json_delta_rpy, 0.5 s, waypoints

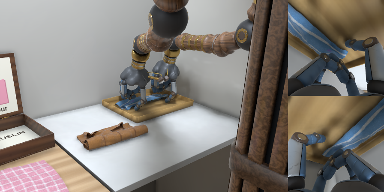R 692 -307 37, 28 0 -96, 96 1 28, 70, tips 0 -54 179, -25 0 112, 0 35 177, 16 0 148. L 689 -120 37, 28 0 -96, -96 -2 -28, 75, tips 0 50 179, -25 0 113, 0 -45 179, 16 0 148. Camera -353 691 516, 72 -62 -32, -64 -77 3

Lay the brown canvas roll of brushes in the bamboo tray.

{"right": {"position": {"x": -7.1, "y": 0.9, "z": 32.5}, "grip": 0.43, "thumb": {"thumb_x": 0.0, "thumb_y": -4.5, "thumb_z": -2.0}, "index": {"index_x": -0.4, "index_y": 0.0, "index_z": 0.6}, "middle": {"middle_x": 0.0, "middle_y": 9.1, "middle_z": 1.6}, "ring": {"ring_x": 3.2, "ring_y": 0.0, "ring_z": -3.5}}, "left": {"position": {"x": -7.7, "y": 1.6, "z": 34.1}, "thumb": {"thumb_x": 0.0, "thumb_y": -0.2, "thumb_z": -0.3}, "index": {"index_x": -0.6, "index_y": 0.0, "index_z": 0.7}, "middle": {"middle_x": 0.0, "middle_y": -0.2, "middle_z": 0.0}, "ring": {"ring_x": 4.0, "ring_y": 0.0, "ring_z": -4.1}}}
